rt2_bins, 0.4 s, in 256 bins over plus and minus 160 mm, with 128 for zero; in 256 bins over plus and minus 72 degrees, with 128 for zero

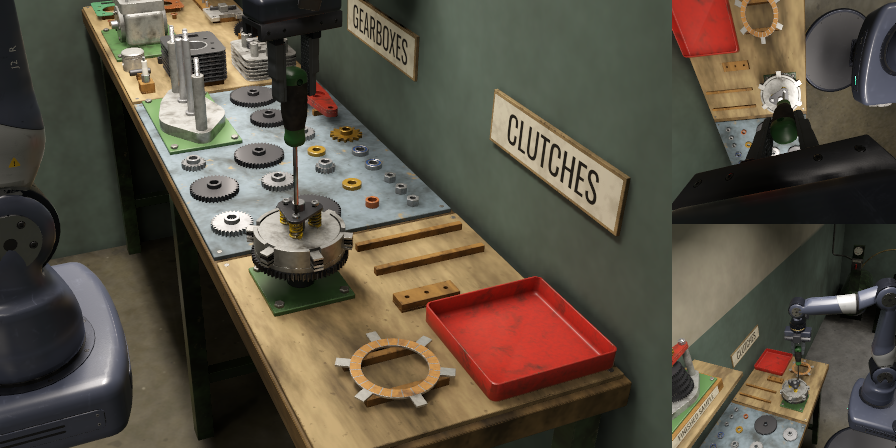R 429 75 311, -1 -1 -100, -98 -18 1, 31. Base. Camera 83 -880 715, 33 79 -51, 92 -39 0

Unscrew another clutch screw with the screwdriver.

0 127 130 127 128 128 51 206 128 128 128
